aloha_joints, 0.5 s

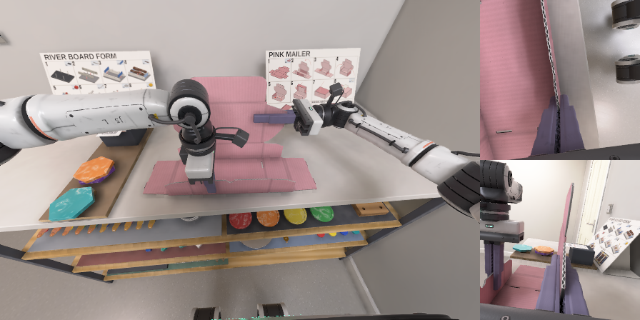R joints 68 40 -71 65 -15 68 -94, 566 -72 173, 0 100 0, 100 0 1, 2. L joints 93 26 -90 108 -90 90 -8, 416 66 41, 7 0 -100, -100 0 -7, 2. Torso joints 312. Base. Camera 149 -3 422, 70 -3 -72, -4 -100 0
[1.630, 0.459, -1.567, 1.882, -1.574, 1.570, -0.148, 0.02, 1.193, 0.705, -1.236, 1.141, -0.270, 1.180, -1.634, 0.02, 0.312, 0.000, 0.000, 0.000]

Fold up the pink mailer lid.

[1.629, 0.460, -1.567, 1.880, -1.576, 1.569, -0.153, 0.14, 1.187, 0.690, -1.242, 1.113, -0.272, 1.198, -1.634, 0.00, 0.311, 0.000, 0.000, 0.000]
